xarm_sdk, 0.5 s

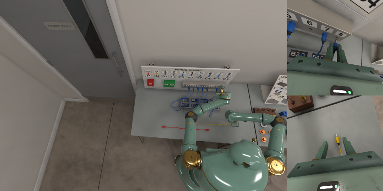R 416 -217 53, -2 -55 -84, -100 3 0, 48. L 656 -77 159, 67 -19 -72, -2 -97 24, 13. Base. Camera 3 442 1520, 39 11 -91, 8 -99 -8
right.set_servo_cartesian([416.0, -216.6, 52.5, 179.8, -33.1, -91.6])
right.set_gripper_position(373)
left.set_servo_cartesian([656.1, -77.2, 159.1, 161.3, -40.9, 11.3])
left.set_gripper_position(101)
base.move(0.0, 0.0, 0.0)

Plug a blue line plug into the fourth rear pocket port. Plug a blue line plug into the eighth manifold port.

right.set_servo_cartesian([416.0, -216.7, 52.4, 179.8, -33.1, -91.6])
left.set_servo_cartesian([667.9, -77.2, 158.6, 161.3, -40.9, 11.3])
left.set_gripper_position(0)
base.move(0.0, -0.1, 0.0)
